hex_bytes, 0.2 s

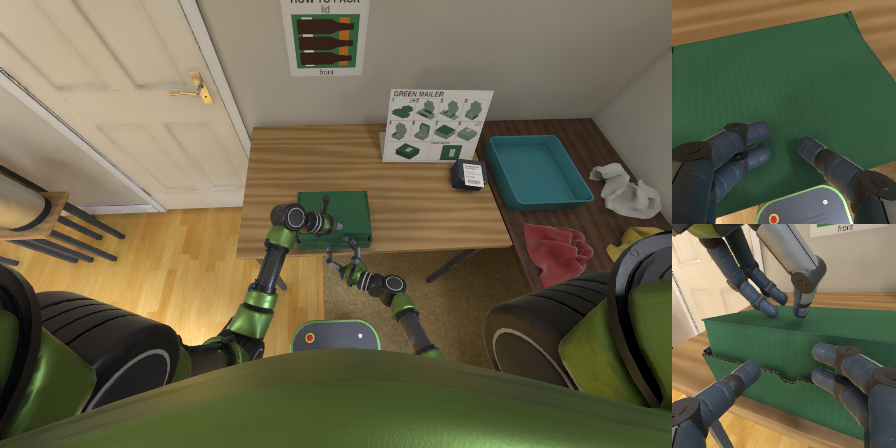R 19 800 318, -45 20 87, 89 0 46, 43, tips 0 -28 145, 12 32 147, -12 31 147. L -13 769 394, 16 86 48, 95 0 -31, 22, tips 0 20 145, 12 -19 146, -12 -19 147. Base. Camera 912, 1 89 45, 100 -2 0

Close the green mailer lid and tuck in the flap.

7DF8B87178998AA766A988008008008007B08008007C180478080588F800800800D40800800800800800800800800800800800800
